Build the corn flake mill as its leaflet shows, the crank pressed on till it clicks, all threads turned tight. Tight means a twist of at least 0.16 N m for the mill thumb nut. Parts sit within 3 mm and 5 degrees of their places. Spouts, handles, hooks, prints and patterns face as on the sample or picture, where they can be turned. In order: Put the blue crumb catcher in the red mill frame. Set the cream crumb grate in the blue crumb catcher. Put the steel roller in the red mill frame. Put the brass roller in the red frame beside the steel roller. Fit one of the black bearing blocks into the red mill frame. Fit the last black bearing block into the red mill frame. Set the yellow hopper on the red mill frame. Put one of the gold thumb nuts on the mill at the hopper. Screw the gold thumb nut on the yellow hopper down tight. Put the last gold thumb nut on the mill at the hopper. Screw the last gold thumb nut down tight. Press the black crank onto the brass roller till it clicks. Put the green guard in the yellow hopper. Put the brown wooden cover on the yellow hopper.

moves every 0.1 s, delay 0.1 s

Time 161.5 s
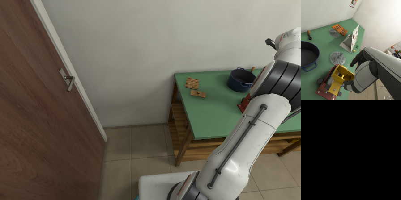C548 R678632398501600499600499509041t522523677i522610678m509562605r486557594l470555585e580558311 E495548

B500494500
B499488500
B499481500
B498474500
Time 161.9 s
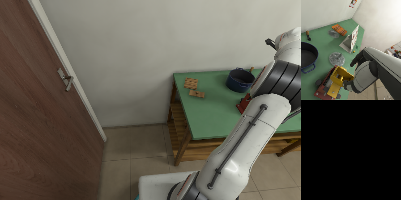C548 R679632398502600499600498509041t522523677i522610678m509562605r486557594l470555585e579558311 E495548

B498468500
B498463499
B498458499
B497452500
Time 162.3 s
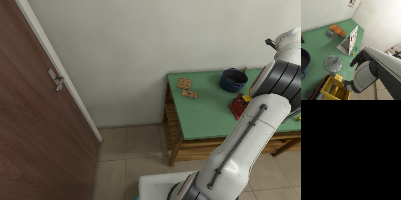C548 R679632398502600499600498509041t522523677i522610678m509562605r486557594l470555585e578558311 E495548

B496447500
B496443499
B497439499
B497436500
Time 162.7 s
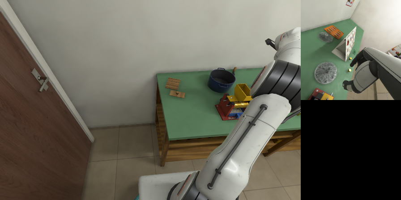C548 R679632398502600499600499509041t522523677i522610678m509562605r486557594l470555585e576558311 E495548

B496432500
B495430499
B496430499
B496429500
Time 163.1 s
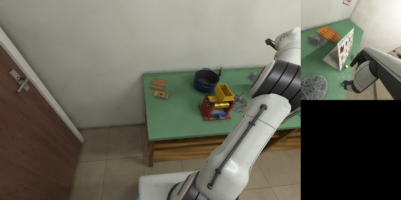C548 R678632398501600499600499509041t522523677i522610678m509562605r486557594l470555585e576558311 E495548

B496427500
B495426499
B495428499
B496429499
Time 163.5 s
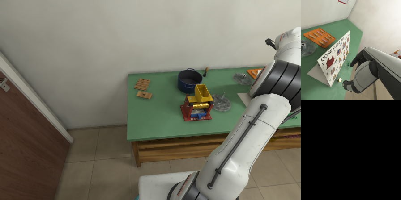C548 R678632398501600499600499509041t522523677i522610678m509562605r486557594l470555585e575558311 E495548

B496431499
R499498499 B496433500
B496436500
B496441499
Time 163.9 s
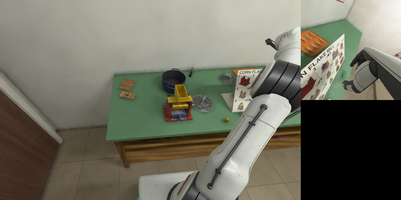C548 R678632398501600499600499509041t522523677i522610678m509562605r486557594l470555585e579558311 E495548

B497445499
B497449500
B497454500
B497459500
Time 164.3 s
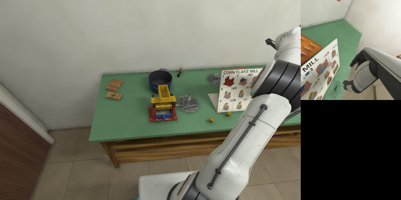C548 R678632398501600499600499509041t522523677i522610678m509562605r486557594l470555585e579558310 E495548

B498465499
B499470500
B499477500
B499483500
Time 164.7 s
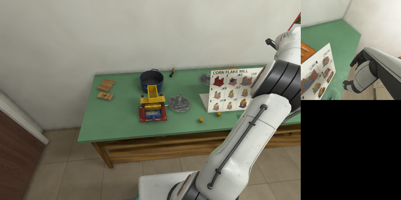C548 R678632398501600499600499509041t522523677i522610678m509562605r486557594l470555585e579558310 E495548

B499489500
hold
hold
hold
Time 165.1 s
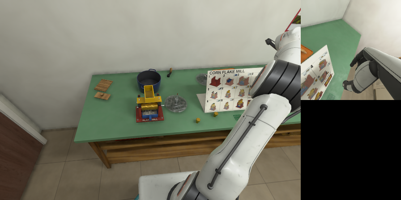C548 R678632398501600499600499509041t522523677i522610678m509562605r486557594l470555585e579558311 E495548

R495502498t500506500i500494500
R489506497500499500500i500489500
R478512496500498500500t500506500i500495500
R469516494500497500500t500505500i500495500
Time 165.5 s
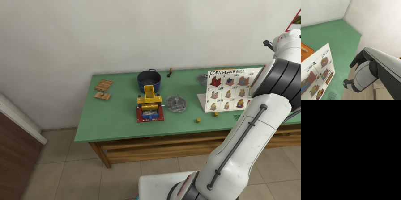C548 R675634398501600499599499511033t522528677i522602678m509562605r486557594l470555585e578556310 E495548

R461521493500496500500t500505500
R456524493501496500500t500502499i500496499l500500499
R454527492500496501500t500507498i500491498m500500498r500500497l500501497
R455526492500496501500t500501500i500499500m500500501r499500500l500501500
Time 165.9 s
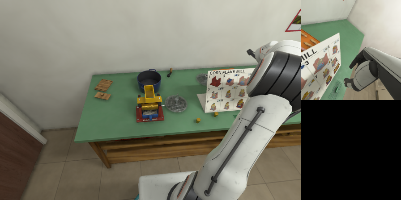C548 R658645395502600500599498516026t522533676i522599678m509562605r486557594l470555584e570549305 E495548

R455526492500495501500r500500501l500500501
R454526492500495501500
R454526492500496501500
R455526492500496501500
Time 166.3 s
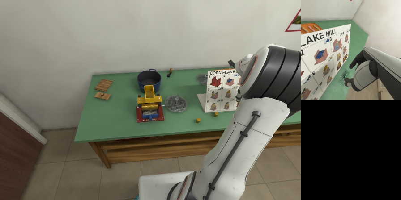C548 R639656392502600500597498523025t521534677i522599678m509562606r486557594l469555585e562544300 E495548

R455527493500496501500
R455527493500496501500
R460524493500496501500
R466520493500496501500
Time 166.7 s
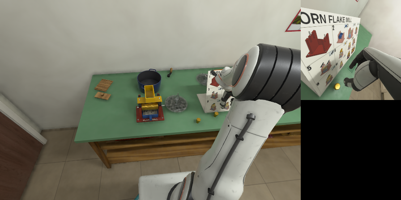C548 R619668389501600501596498529025t521534677i522599678m509562606r486557594l469555585e557542299 E495548

R477514495
R485508497
R494503499499499501500
R498501499
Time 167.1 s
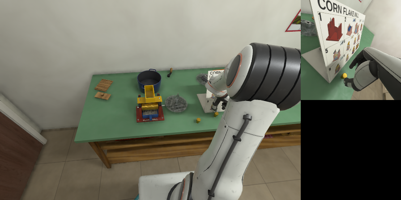C548 R610674387501600501595499532025t521534677i522599678m509562606r486557594l469555585e554541299 E495548

hold
hold
hold
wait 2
R501499500
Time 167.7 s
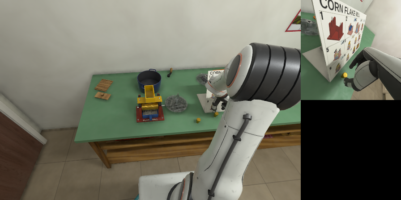C548 R610674387501600500595500532025t521534677i522599678m509562606r486557594l469555585e554541299 E495548

hold
hold
hold
R500501499501499500500
R500503499501498500500
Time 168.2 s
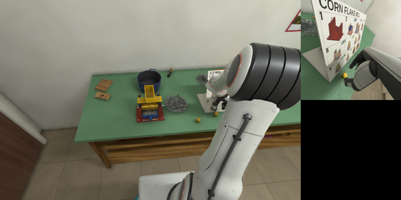C548 R610674387500600500595499532025t521534677i522599678m509562606r486557594l469555585e554542299 E495548

R500507499500497500500
R499510499500496500500
R499513498500497500500
R500514499501498500500
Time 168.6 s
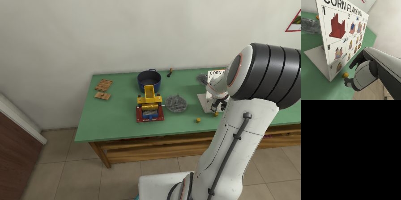C548 R610677387500600500593500536025t521534677i522599678m509562606r486557594l469555585e555542300 E495548

R500513499
R500511499t500503500i500498500
R500508499500500500500t500509500i500492500
R500505499t500512500i500488500
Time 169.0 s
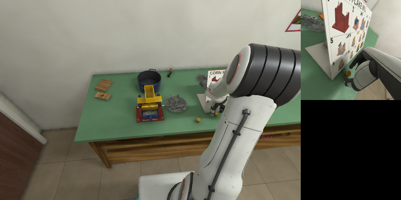C548 R610684387500600501592500538023t522535677i522598678m509562606r486557594l469555585e556544304 E495548

Rt500511500i500488500
Rt500500499i500498500
Rt500503498i500497498m500500498r500500498l501500499
Rt501509497i502491496m500499495r500500496l501501496
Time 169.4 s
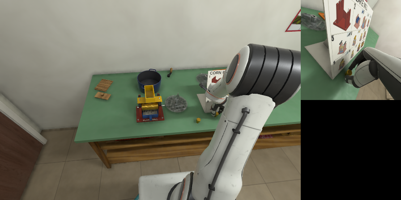C548 R610685387500600501592500538010t521544677i522588679m509562606r486557594l469555585e557544304 E495548

Rt501515496i502487495r500500496
Rm500500495r500500496l501501496
Rm500500495r500500496l501501497
Rr500500496l501501497
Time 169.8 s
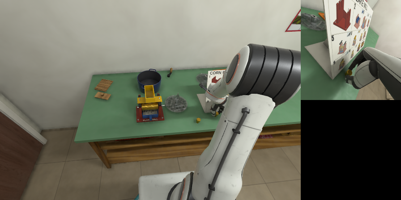C548 R610685387500600501592500538008t521545676i522587677m509561601r486557590l470556581e557544304 E495548

Ri502488497m500500496r500501496l500501497
Rm500500496r500501496l500500497
Rt502513497m500500496r500501496l500501497
Rm500500496r499501496l500501497
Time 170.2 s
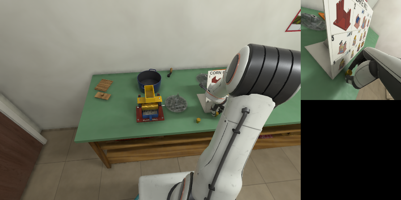C548 R610685387500600501592500538008t521545676i523587677m510562594r486558584l470558576e557544304 E495548

hold
R500496500m500501497r499502498l500501498
R499492500
R498486499500499500500m499502498r500502498
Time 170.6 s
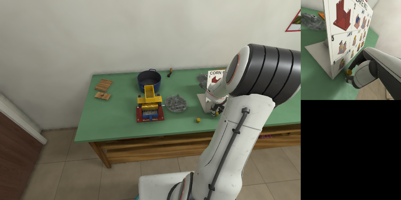C548 R610684387500600501592500538008t521545676i523587677m510562591r486559581l469559573e556544304 E495548

R497481499500498500500
R491474500500496500500
R482471500500492500500
R472471501500488500500
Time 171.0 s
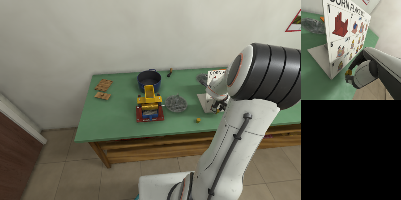C548 R608676387500600501591499541009t521545676i523587677m509564589r486560579l469559572e554541298 E495548

R465474502500484501500
R461480503499482501500
R459485504499481501500
R459490503500481501500
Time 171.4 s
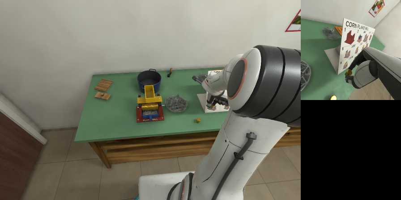C548 R595665389501600501580499560009t521545676i523587677m509564589r486560579l469559572e548537287 E495548

R460492503500481501500
R458492503500481501500
R458489503500481501500
R459486503500480502500
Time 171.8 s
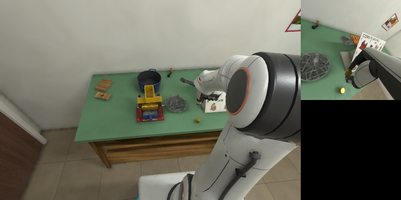C548 R577661390501600500560499580009t521545676i523587677m509564589r486560579l469559572e544535279 E495548

R459484504500480502500t503513496r499501500
R459485503500481501500
R458484503499481501500
R458484503499481502500
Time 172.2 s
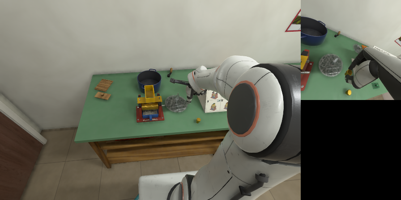C548 R559655391501600500534499594009t522546676i523587677m509564589r485561580l469559572e542534273 E495548

R458484504500481502500
R458483504500481502500
R457483504500481501500
R458483503499481501500
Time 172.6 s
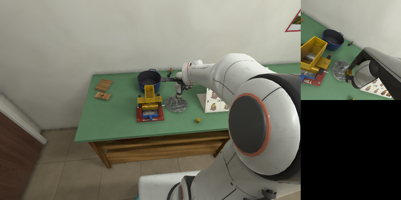C548 R539647393501600500503500600009t522546676i523587678m509564589r485561580l469559572e541533269 E495548

R460484503499481502500
R463488503500483502500
R468495503500486502500
R477502502500489502500
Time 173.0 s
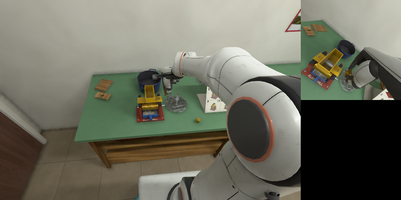C548 R524641394502600500480501598009t523546676i523587678m509564589r485561580l469559572e541533269 E495548

R487509501500493502500
R495510500
R499508500
R500504499
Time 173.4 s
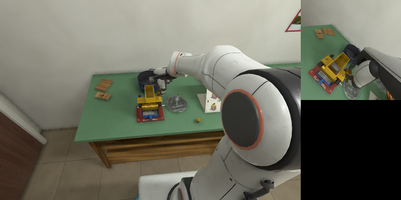C548 R517644395501600500469501595009t523546676i523587678m509564589r485561580l469559572e540534273 E495548

R500501499
hold
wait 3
R501500499
R501501498501500500500
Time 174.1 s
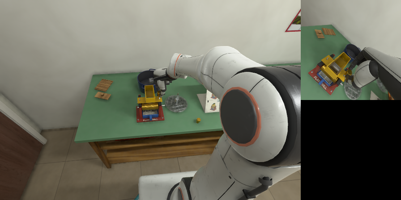C548 R517645395500600500469500595009t523546676i523587678m509564589r485561580l469559572e540534273 E495548

R501502498
R500502499501500500500
R500503500
R501504499
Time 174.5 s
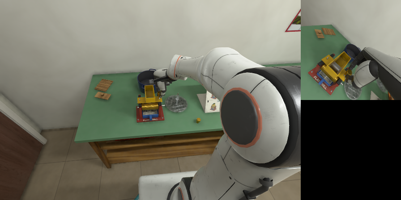C548 R517646394500600501469499595009t523546676i523587678m509564589r485561580l469559572e540534273 E495548

R501505499
R500505499
R500504499
R501504499
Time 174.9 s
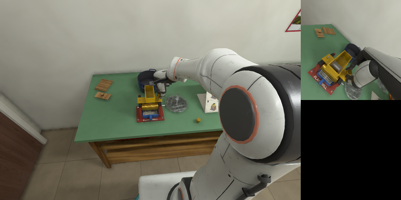C548 R517649394500600501469499595009t522546676i523587678m509564589r485561580l469559572e540534274 E495548

R501504499
R500503500
R500502499
R500500499
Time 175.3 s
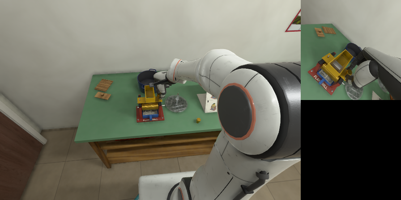C548 R517650395500600501469499595009t522546676i523587678m509564589r485561580l469559572e540534275 E495548

hold
hold
R500500499500505500500
R500500499500510500500
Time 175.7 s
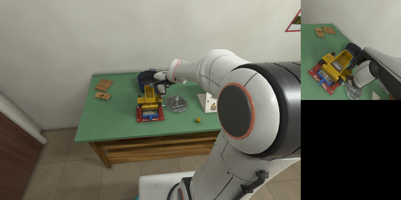C548 R517650395500600501470499595008t522546676i523587678m509564589r485561580l469559572e540534275 E495548

R500500499500512500500
R500500499500513500500
R500500499500513499500
R500500499500513499500
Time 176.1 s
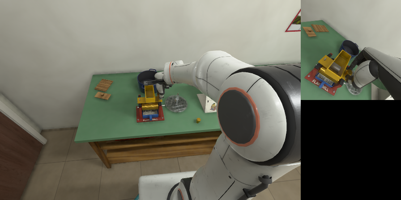C548 R517650394500600501488499599008t522546676i523587678m509564589r485561580l469559572e540534274 E495548

R500500499500514500500
R500500499500513500500
R500500499500510499500t501507498i501492497
Rt500501500i500499500
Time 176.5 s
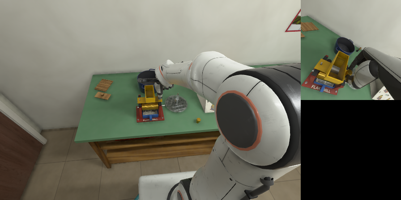C548 R517650394500600501507499600008t522546676i523587678m509564589r485561580l469559572e539534274 E495548

R500500499500502499500t500499500i500501500l500500501
Rt500498500i500501500l500500501
R500500500500500500500t500498500i500502500l501500500
Rt500497500i500502500l501500500
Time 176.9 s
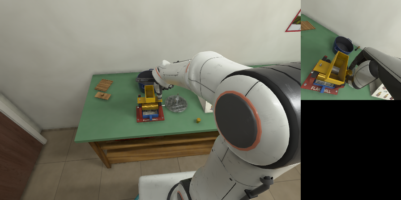C548 R517650394501600501511499599012t521544676i522590678m509564589r485561580l468559573e539534274 E495548

Rt500492500i499508500m500498504r500498503l501498503
Rt500491500i499509500m500499506r501497505
R501499499t500493501m500499511r501496506l501497508
Rt500496501m500499509r500499508l500499505
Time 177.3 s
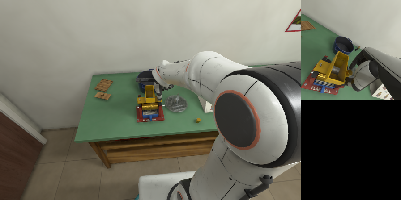C548 R517651395501600501510499599023t521536676i522598678m509563594r486558584l469557576e539534274 E495548

Rm500501506r500499506l500500505
Rm500500503r500501505l501500502
R502500500500499501500m500500503r500500503l501500502
R507500501500498503500m500500503r500500503l501500502
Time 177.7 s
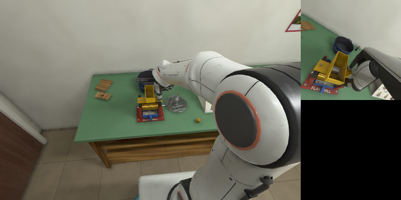C548 R517651394501600501510499599027t521533677i522600678m509562602r486557591l469556582e539534274 E495548

R511500502500497505500m500500503l500500502
R511500504500496506500
R511499507500495506500l501499501
R512500508500496506500l501499501
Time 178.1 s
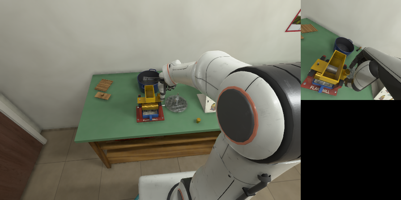C548 R521651396494600500505500600027t521533677i522600678m509562605r486557594l469556584e540534274 E495548

R512500508500496506500
R509500510500495507500
R505500514500495508500
R503500518501494509500
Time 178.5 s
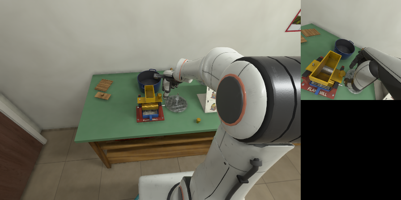C548 R524651401484599499498501600027t521533677i522600678m509562605r486557594l470555585e541534279 E495548

R501499517501494508500
R499499513500495507500
R497499508500497505500
hold
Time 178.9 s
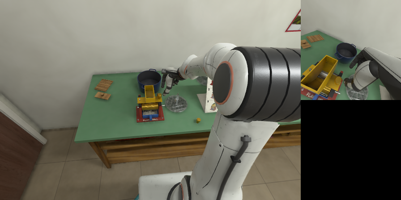C548 R524651407474596496489501599027t521533677i522600678m509562605r486557594l470555585e543537288 E495548

hold
hold
hold
R492499492
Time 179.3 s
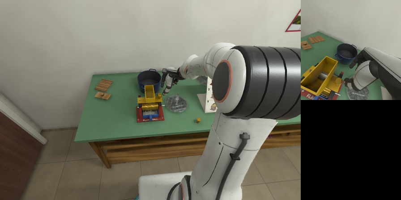C548 R523651408473596497489500599027t521533677i522600678m509562605r486557594l470555585e543537289 E495548

R485499485501501500500
R491499488
R499500493
R500501493t508494501
